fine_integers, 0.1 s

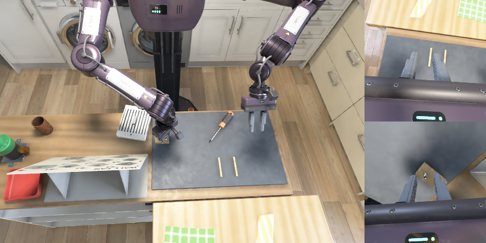R 469 -21 59, 0 0 -100, 70 -71 0, 31. L 547 316 268, 64 4 -76, 5 -100 -1, 28. Base. Camera 916 -11 1000, -48 6 -87, 6 100 4
46924,-2135,5902,29062,11927,-30,3125,54658,31564,26849,-29228,-699,-10691,2778,0,0,0

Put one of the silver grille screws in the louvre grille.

46968,-2104,4822,29092,11962,21,2213,54648,31564,26827,-29223,-694,-10684,2778,-7,4,0
